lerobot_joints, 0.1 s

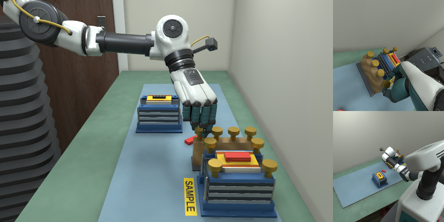R joints 39 25 43 -16 -70 71, 525 -573 109, 0 0 -100, 17 -99 0, 10, tips 15 29 124, 16 64 125, 7 44 68, -10 40 60, -21 40 55. Torso joints 449. Base. Camera 286 -1059 398, 28 87 -41, 95 -32 -1
{"j1.pos": 38.7, "j2.pos": 24.6, "j3.pos": 43.4, "j4.pos": -15.9, "j5.pos": -69.8, "j6.pos": 70.6, "grip.pos": 11, "thumb_x.pos": 14.9, "thumb_y.pos": 28.6, "thumb_z.pos": 124.0, "index_x.pos": 15.6, "index_y.pos": 63.7, "index_z.pos": 125.5, "middle_x.pos": 6.8, "middle_y.pos": 44.2, "middle_z.pos": 68.4, "ring_x.pos": -9.7, "ring_y.pos": 40.1, "ring_z.pos": 60.5, "little_x.pos": -20.7, "little_y.pos": 40.2, "little_z.pos": 54.6, "t1.pos": 449.5, "forward.pos": 0.0, "left.pos": 0.0, "turn_left.pos": 0.0}

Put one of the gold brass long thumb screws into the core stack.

{"j1.pos": 38.5, "j2.pos": 24.7, "j3.pos": 44.1, "j4.pos": -15.7, "j5.pos": -70.3, "j6.pos": 70.4, "grip.pos": 0, "thumb_x.pos": 15.9, "thumb_y.pos": 33.7, "thumb_z.pos": 122.9, "index_x.pos": 15.8, "index_y.pos": 57.3, "index_z.pos": 124.3, "middle_x.pos": 6.8, "middle_y.pos": 44.1, "middle_z.pos": 66.2, "ring_x.pos": -9.8, "ring_y.pos": 40.1, "ring_z.pos": 58.9, "little_x.pos": -20.7, "little_y.pos": 40.1, "little_z.pos": 52.9, "t1.pos": 449.5, "forward.pos": 0.0, "left.pos": 0.1, "turn_left.pos": 0.0}
